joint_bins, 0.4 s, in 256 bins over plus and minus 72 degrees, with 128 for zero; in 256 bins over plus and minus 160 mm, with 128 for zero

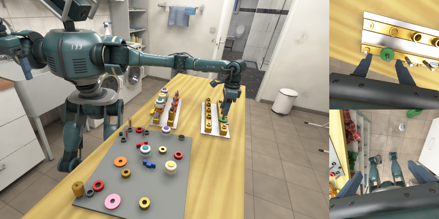R joints 122 27 -87 107 -57 98 -98, 347 -63 1152, 0 0 -100, 0 -100 0, 110. L joints 110 110 -94 65 -103 101 -145, 158 753 969, 0 0 -100, -99 16 0, 57. Torso joints 383. Base. Camera 871 473 1383, -85 -1 -52, -5 100 6

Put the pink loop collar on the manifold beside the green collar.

128 128 128 128 128 128 128 255 128 124 124 152 135 130 160 132 128 128 128 128
